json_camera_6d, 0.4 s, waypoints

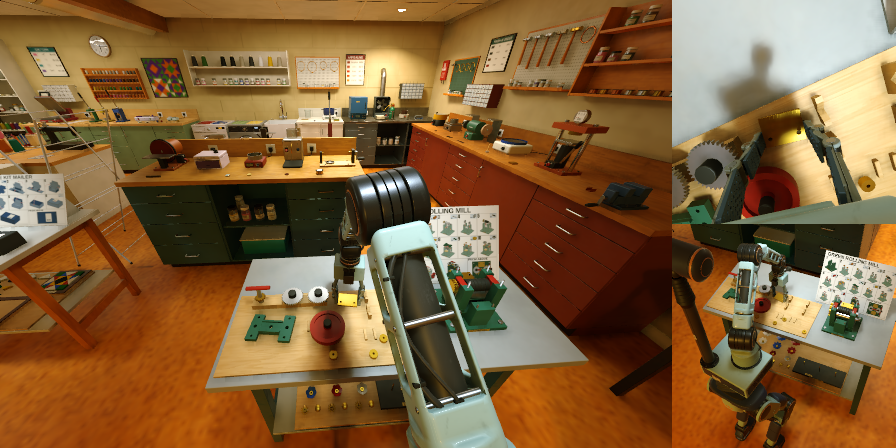R 42 264 794, -1 84 54, 100 6 -8, 67. Base. Camera 678, 0 -84 -54
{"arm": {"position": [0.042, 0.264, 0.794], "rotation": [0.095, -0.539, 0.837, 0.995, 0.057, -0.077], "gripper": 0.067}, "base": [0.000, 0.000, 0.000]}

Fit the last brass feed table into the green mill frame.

{"arm": {"position": [0.043, 0.259, 0.791], "rotation": [0.095, -0.539, 0.837, 0.995, 0.056, -0.077], "gripper": 0.058}, "base": [0.000, 0.000, 0.000]}
